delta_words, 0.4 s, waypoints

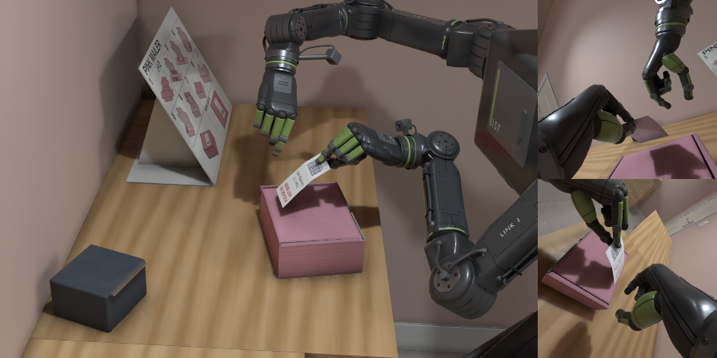R 30 711 1441, -21 98 -3, 10 0 -100, 18, tips 15 24 124, 15 70 125, 6 44 74, -10 40 66, -21 39 60. L 118 704 1363, -86 50 -14, 47 86 21, 0, tips 15 -39 124, 17 -49 125, 7 -45 62, -10 -43 56, -22 -42 51. Base. Camera 872, 1 48 88, 100 -3 0

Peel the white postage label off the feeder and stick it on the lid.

R away 1 open 1t500500500i500501500m500500499l500500500 L down 1 tipaway 0 open 1t503488496i502511495m500500500r500500500l500500500 B500500500
